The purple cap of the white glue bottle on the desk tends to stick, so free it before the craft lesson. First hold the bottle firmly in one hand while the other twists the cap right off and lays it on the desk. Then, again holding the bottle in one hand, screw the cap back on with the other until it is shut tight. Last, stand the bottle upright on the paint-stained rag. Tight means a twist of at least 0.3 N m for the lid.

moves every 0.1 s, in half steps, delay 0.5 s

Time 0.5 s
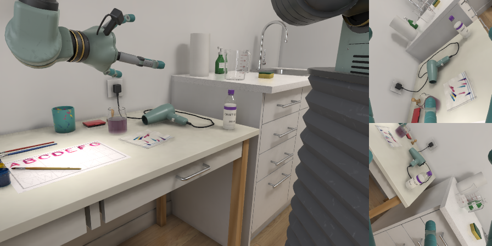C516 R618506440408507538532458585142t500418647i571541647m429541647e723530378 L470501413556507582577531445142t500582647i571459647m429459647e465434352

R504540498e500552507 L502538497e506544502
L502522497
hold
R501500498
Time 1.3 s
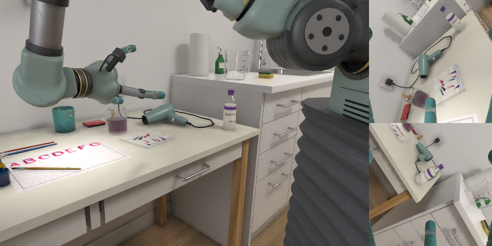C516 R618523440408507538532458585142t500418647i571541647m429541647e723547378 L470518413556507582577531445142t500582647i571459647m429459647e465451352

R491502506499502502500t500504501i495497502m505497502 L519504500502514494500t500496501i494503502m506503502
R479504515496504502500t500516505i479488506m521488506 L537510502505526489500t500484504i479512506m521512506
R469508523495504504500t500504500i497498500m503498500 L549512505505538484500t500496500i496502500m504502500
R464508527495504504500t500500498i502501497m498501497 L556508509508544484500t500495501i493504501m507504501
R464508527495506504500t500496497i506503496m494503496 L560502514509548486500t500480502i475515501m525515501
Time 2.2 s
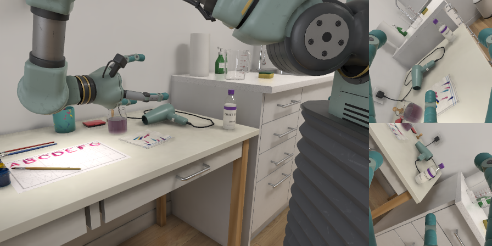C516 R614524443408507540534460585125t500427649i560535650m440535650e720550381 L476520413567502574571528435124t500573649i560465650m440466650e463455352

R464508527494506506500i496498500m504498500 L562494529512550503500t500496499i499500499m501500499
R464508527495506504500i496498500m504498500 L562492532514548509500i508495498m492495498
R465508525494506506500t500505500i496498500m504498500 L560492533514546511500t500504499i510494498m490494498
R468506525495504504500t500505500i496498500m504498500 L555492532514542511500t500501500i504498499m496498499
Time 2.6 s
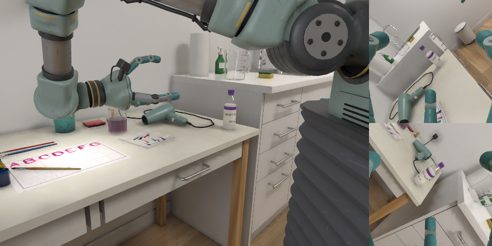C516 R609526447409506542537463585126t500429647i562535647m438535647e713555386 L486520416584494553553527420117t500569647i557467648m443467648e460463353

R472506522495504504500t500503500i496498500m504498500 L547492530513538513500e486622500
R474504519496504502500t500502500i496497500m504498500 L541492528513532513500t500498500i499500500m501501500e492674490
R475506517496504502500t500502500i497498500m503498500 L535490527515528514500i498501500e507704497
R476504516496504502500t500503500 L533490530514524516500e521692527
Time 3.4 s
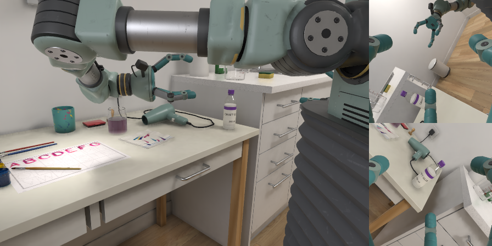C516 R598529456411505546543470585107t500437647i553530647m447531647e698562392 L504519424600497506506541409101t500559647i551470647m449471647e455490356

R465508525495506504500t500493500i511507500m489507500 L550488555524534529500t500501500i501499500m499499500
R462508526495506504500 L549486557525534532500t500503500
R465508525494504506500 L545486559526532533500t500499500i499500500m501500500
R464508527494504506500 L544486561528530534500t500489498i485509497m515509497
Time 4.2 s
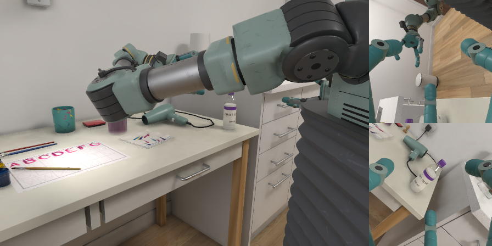C516 R588531463414504550548476584095t500443647i548528647m452528647e685567396 L515518437595521477469555422080t500550647i541476647m459476647e465521382

R465510525494506506500 L538488567531520536500t500493499i491505498m509505498
R465512525 L537488568533518537500t500480494i477514490m523513490
R466516524494504506500 L536488570536516537500t500496500i495503500m505503500
R469520523495504504500 L535488569537514535500t500505502i509495503m492495503
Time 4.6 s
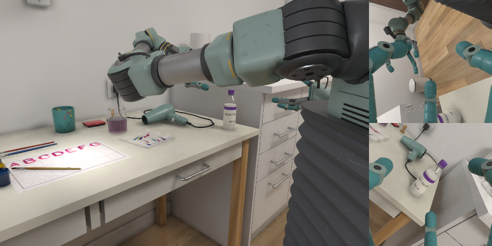C516 R582533469415503552551481584101t500441647i551530646m449530646e678568398 L522517448583544467445558439066t500543646i535480646m465480646e471513399

R470524521494506506500 L535488569537514535500m485491506
R470526521494506506500 L535488569537512535500
R470526521494506506500 L535490572537512535500i503498501
R472526522 L535490572538510533500
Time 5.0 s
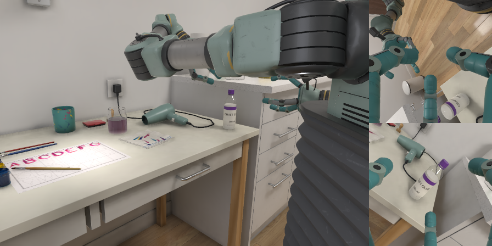C516 R576535473416503554553484583101t500441647i551530646m449529646e670570399 L527517459569565468428554456027t500526643i517490641m483490641e479502411

R473528521497504505500 L534490571540508534500
R474530519496506507500 L535490569541508533500
R478532517494506506500e460508489 L535490569541506533500
R478534517494506506500 L536490567542506531500
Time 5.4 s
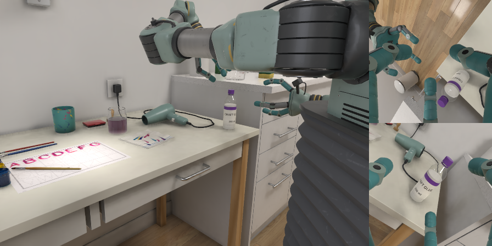C516 R571540477418502557556489582101t500441647i551530646m449529646e664571399 L532516471553582477416547472054t500535646i530483646m470482647e486493419

R478536517494506506500 L536490567542504531500
R478536517 L535492565543504529500
R479536515494504506500 L536492563543504529500
R479534515494504506500e484496507 L537488561543504529500
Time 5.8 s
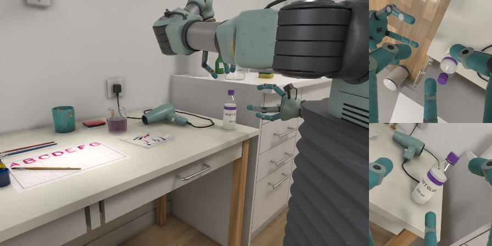C516 R566544481419501559558492581101t500441647i551530646m449529647e658572398 L536515483536593493407535485055t500536646i531482647m469482647e494487424

R480532513e489494510 L538484559543502529500e534494517
R487522509498504503500e495494511 L538484557541502528500e531488515
L533494549533502523500e531488515
L525528535508502517500
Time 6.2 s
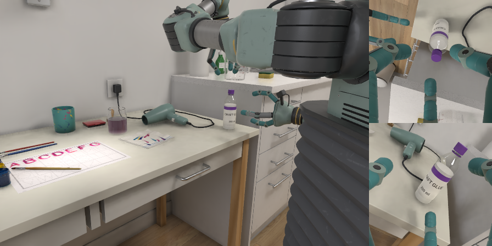C516 R563550484421500561561496579101t500441647i551530646m449529646e652573396 L541514494520597514402521494055t500536646i531482647m469482647e500485428

L514560518485502509500
L506576509472500504500
L503568502471500501500
L503544499
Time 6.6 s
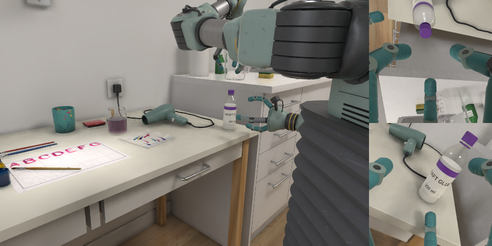C516 R560555486422500562562500578101t500441647i551530646m449529646e650572397 L546513505505593535400506499055t500536646i531482647m469482647e505484431

L502520497490500501500
hold
hold
hold
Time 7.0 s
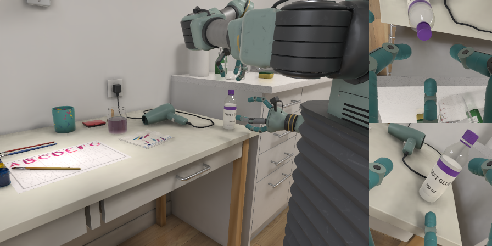C516 R560556486422500563563500578101t500441647i551530646m449529646e650572397 L548522509500596530400501500055t500536646i531482647m469482647e511485433

hold
hold
L502496497
R502494497 L503494495
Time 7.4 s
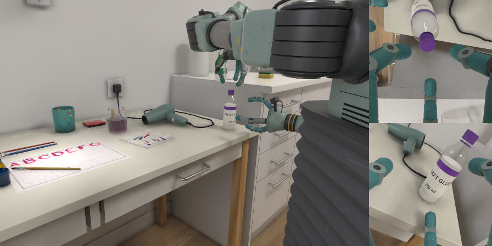C516 R560556486422500563563500578101t500441647i551530646m449529647e650572397 L548526508500597523400500499055t500536646i531482647m469482647e514486435

hold
R502494497
R502494497
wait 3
L500510496t500498500i497502499m503502499
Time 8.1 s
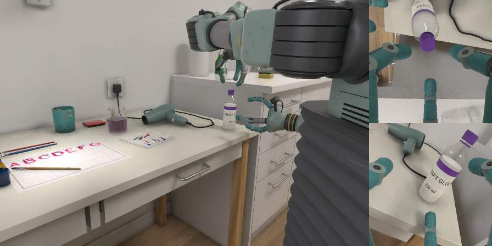C516 R560556486422500563563500578101t500441647i551530646m449529647e650572397 L548526508500597523400500499055t500536646i531482647m469482647e514486435

L502524494t500493498i491505497m509506497
L500538493t500499500i499501500m501501500
L500542493t500495499i494504499m506504499
L499540494t500499501i501500501m500500501
L500536493t500497499i496502499m505502499
L500524496t500491498i488507496m512507496
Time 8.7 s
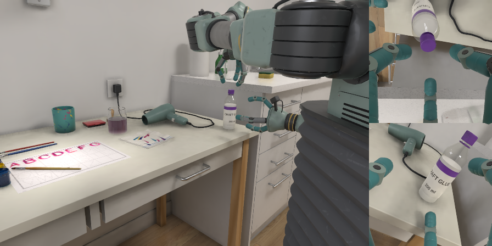C516 R560555486422500563563500578101t500441647i551530646m449529647e650572397 L548526508500597523400500499052t500534646i529483646m471483646e514486435

Lt500499500i498501500m502501500
Lt500503502i505497502m495497502
Lt500501502i502498503m498499503
Lt500497501i499500502
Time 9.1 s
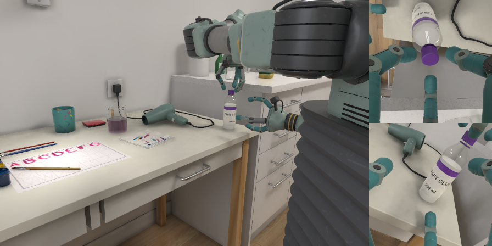C516 R560555486422500563563500578101t500441647i551530646m449529646e650572397 L548533508500597523400500499041t500530646i525486645m475486646e513490434

Lt500495500
Lt500495500i496503500m504502500
Lt500495500i495503500m504503500
Lt500495500i495503500m504503500
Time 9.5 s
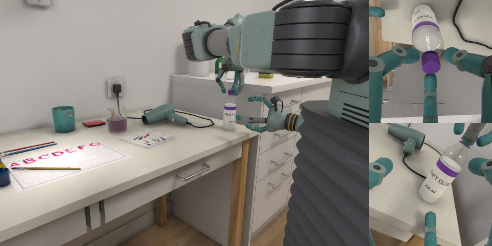C516 R560555486422500563563500578101t500441647i551530646m449529646e650572397 L548536507500597523400500499038t500529646i523487646m478487646e512492434

Lt500495500i495503500m505503500
Lt500495500i495503500m505502500
Lt500498499i496502498m504502498
Lt500492496i488507493m512507493
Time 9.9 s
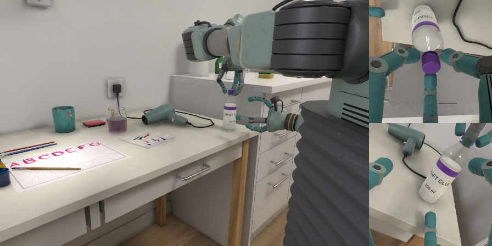C516 R560555486422500563563500578101t500441647i551530646m449529646e650572397 L547536507500597523400500499028t500523647i519489647m481489647e512493434

Lt500485492i480511487m520512487
Lt500483491i479512486m522512486
L502496497
Li480512488m521512487
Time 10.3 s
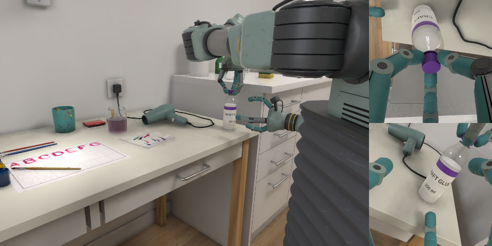C516 R560555486422500563563500578101t500441647i551530646m449529646e650572397 L548536507500597523400500499021t500518647i516491648m484491648e512492434

hold
hold
L500472496
L501452491
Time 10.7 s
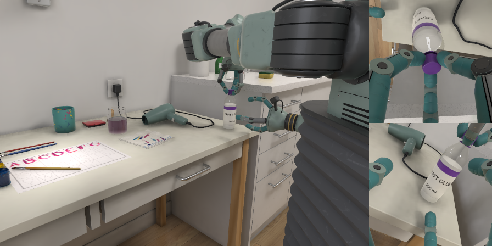C516 R560555486422500563563500578101t500441647i551530646m449529646e650572397 L547536507500597523400500499017t500517646i514492646m485492646e512493434

L496440469
L492448441
L487472423
L487498423
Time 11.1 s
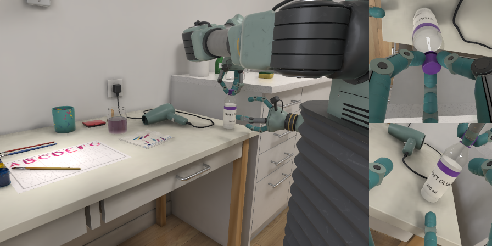C516 R560555486422500563563500578101t500441647i551530646m449529647e650572397 L548536507500597523400500499017t500517646i514492646m485491646e512493434

L491524443i479511487m519513487
L497538467
L501540484
L502532494
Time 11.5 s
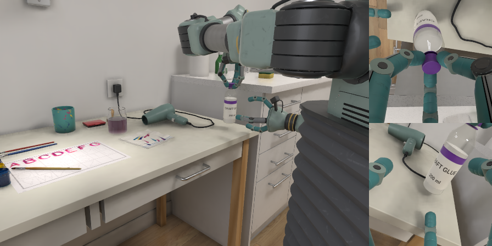C516 R560555486422500563563500578101t500441647i551530646m449529647e650572397 L547528502500597524400500499017t500517646i514492646m486491646e509489433

L502518497
L502506497
L502500497
hold
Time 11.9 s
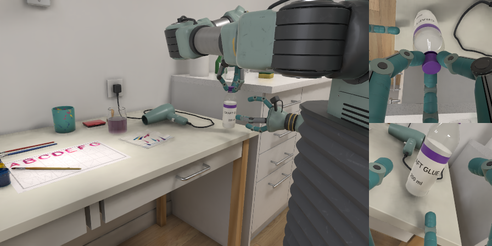C516 R560555486422500563563500578101t500441647i551530646m449529646e650572397 L545532494500597524400500499017t500517646i514492646m486492646e501491429

hold
hold
Lt500488494i485509491m515510491
Lt500496498i495503497m505504497
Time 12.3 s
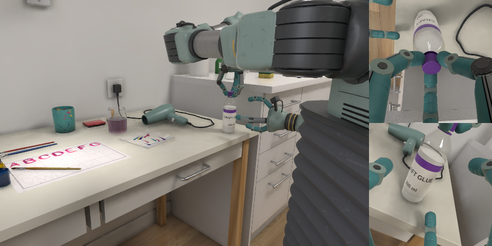C516 R560555486422500563563500578101t500441647i551530646m449529646e650572397 L545536494500597523400500499017t500517646i514492646m486492646e500494428

Lt500501500i501500500m499500500
Lt500502500i502499500m498499500
Lt500503500i502498500m498498500
Lt500504500i503498500m497498500
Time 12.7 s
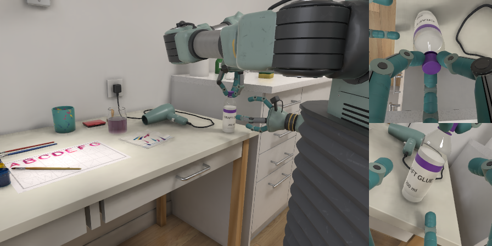C516 R560555486422500563563500578101t500441647i551530646m449529647e650572397 L545536494500597523400500499017t500517646i514492646m486492646e500494428

Lt500512500i511493500m489494500
Lt500513500i514492500m487492500
Lt500510500i511494500m490494500
hold
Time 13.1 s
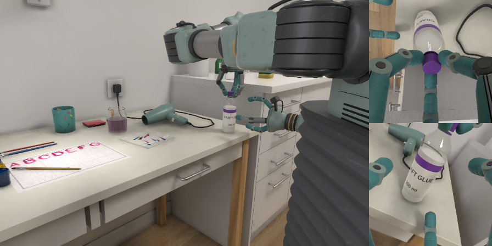C516 R560555486422500563563500578101t500441647i551530646m449529646e650572397 L545536494500597523400500499022t500520646i516491647m483491646e500494428

Lt500502500
hold
L501498498
hold
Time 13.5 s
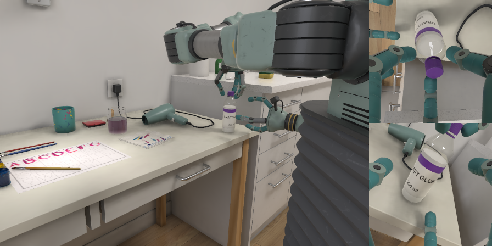C516 R560555486422500563563500578101t500441647i551530646m449529647e650572397 L545536494500597523400500499043t500530646i525485647m475486646e500494428

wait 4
L503496499498500499500
L503494502491500499500
L502492504483500501500
L502492508476500501500
L501492510473500502500
L503492511471500501500
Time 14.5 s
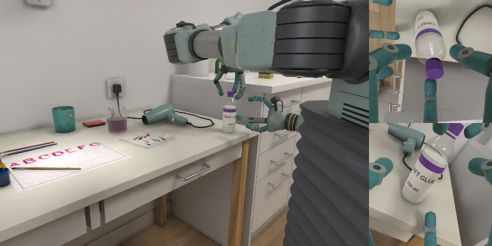C516 R560555486422500563563500578101t500441647i551530646m449529646e650572397 L545536494500597523400500499054t500535646i530482647m470483646e500494428

L501492510474500500500
L501492506481500500500
hold
hold
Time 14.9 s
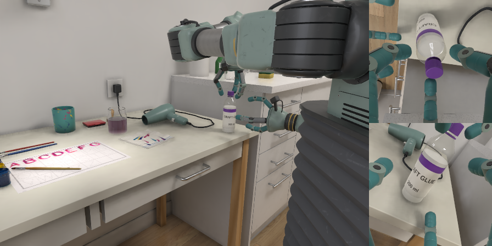C516 R560555486422500563563500578101t500441647i551530646m449529646e650572397 L545536494500598518400500499054t500535646i530482647m470483646e503492430

hold
hold
hold
R488502519
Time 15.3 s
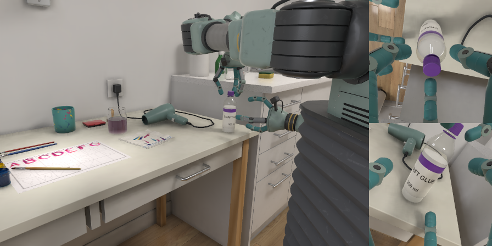C516 R560555486422500563563500578101t500441647i551530646m449529646e650572397 L545535496500600502400500499054t500535646i530482647m470483646e511488434

R473506540 L501498498500506500500
R456508559 L501496498500532500500
R447508566t500501500i499499500m501499500 L501496498500564500500
R441504564t500506500i492495500m508495500 L503494499500588500500
R439502559t500503500i497498500m503498500 L502492497502600501500
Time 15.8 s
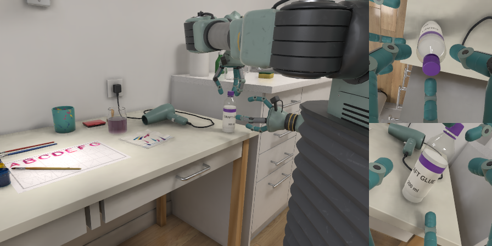C516 R560555486422500563563500578101t500441647i551530646m449529647e650572397 L545535496500600500400500499054t500535646i530482647m470483646e512487434

R443498549t500509500i489493500m511494500 L504492498502604501500
R451498540t500520498i476486496m524486496 L502492497500606500500
R462496530t500501500i500500501m501500500 L501494498500606500500
R472496522t500492500i506504500m495503500 L503492499500606500500
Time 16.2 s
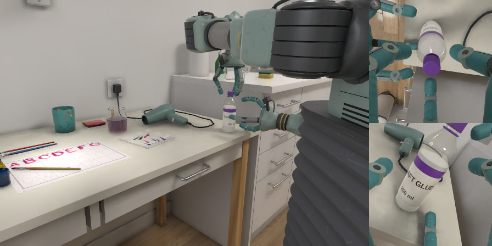C516 R554557493422500562562500578101t500441647i551529646m449529646e647567405 L545535496500600500401500513054t500535646i530482647m470483646e513486434

R478496517t500489500 L503492499500606500500
R478494512t500501500i502501500m498501500 L504492498500606500500
R479494511t500506500i498499500 L504492498500606500500
R483494508t500504500i496498500m504498500 L502494497500606500500e511494505
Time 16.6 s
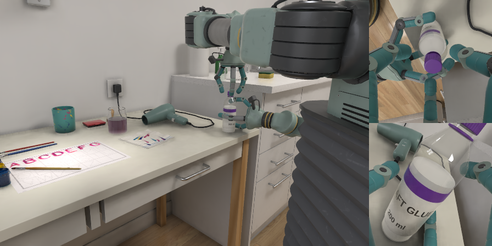C516 R544558502422499562562500578072t500454647i537521646m462522646e641556416 L545534496500600500422500563054t500535646i530482647m470483646e513484434

R486494508t500505500i496498500 L501494498500606500500
R487494509t500506499i493496499m507496499 L503494499500606500500
R487494509t500521496i475485493m525486493 L503492499501606498500
R489494507t500506500i495497500m505497500 L502492497500606500500
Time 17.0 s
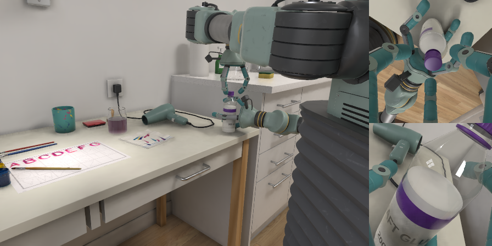C516 R539558506422500563563500578083t500448646i542525646m458524646e637548422 L545534497500600500469500595054t500535646i530482647m470483646e513481434

R492492505t500508501i495497502m506497502 L502492497500606500500
R496494500t500508502i495497503m505497503 L501494498500606500500
Rt500510501 L503494499500606500500
Rt500512500i489494500m510494500 L503492499501606498500
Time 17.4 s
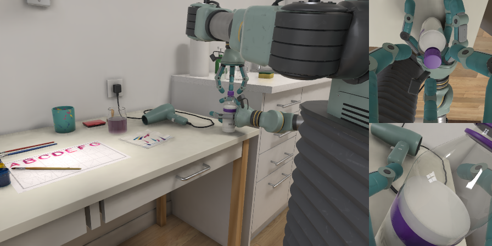C516 R536558508422500563563500578072t500455646i537522646m463522646e634542425 L545533497500600500526500597054t500535646i530482647m470483646e514479434

Rt500504499i491495498m509495498 L504492498501606498500
Rt500518490i477486485m523487485 L502494497500602500500
Rt500531479i464479466m536479467 L502494497500574500500
Rt500533475i465479460m535479461 L501496498
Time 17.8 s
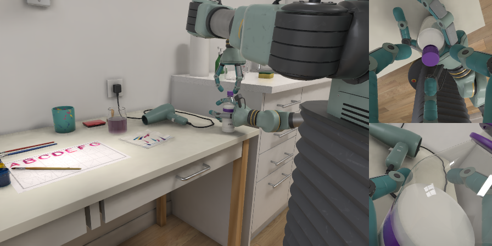C516 R534558510422500563563500578044t500469646i526515647m474515646e630538426 L545533497500600500574500567054t500535646i530482647m470483646e514477433

Rt500521485i471486471m528486472 L501496498500518500500
Rt500523485i469485470m530485472
R504498493
R504500493t500526482i466483466m533483468
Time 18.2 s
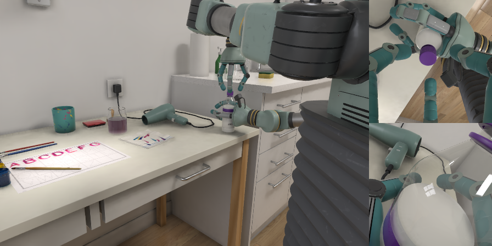C516 R534558510422500563563500578013t500481644i511507643m489507643e630538427 L545532497500600500599500516054t500535646i530482647m470483646e515475433

Rt500528481i464482464m534482466
R503500495t500529480i463482463m535482465
Ri463482461m535482463 L502498497
Rt500530478i463482459
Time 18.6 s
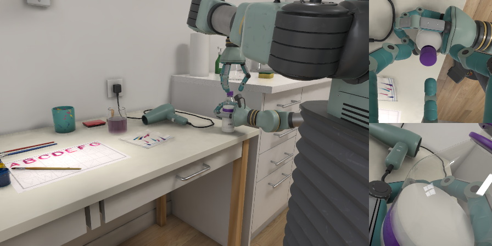C516 R534558510422500563563500578000t500492639i505501637m496502637e630538427 L545532497500600500600500497054t500535646i530482647m470483646e515474433

Rt500530477m536481461
hold
Lt500497500i498501500m502501500
Rt500529476i462481457m536481460 L501506498t500492498i489506497m510506497
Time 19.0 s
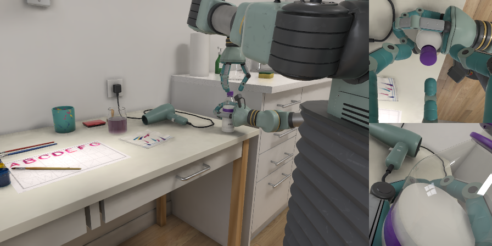C516 R534558510422500562562500578000t500492641i505501640m496502639e630538427 L545532497500600500600500497054t500535646i530482647m470483646e515474433

L501514498t500498500i497502500m502501500
L500520500t500496499i494504498m506503498
L498522499t500485495i482511492m518511492
R504500493 Lt500498500i496502500m504502500
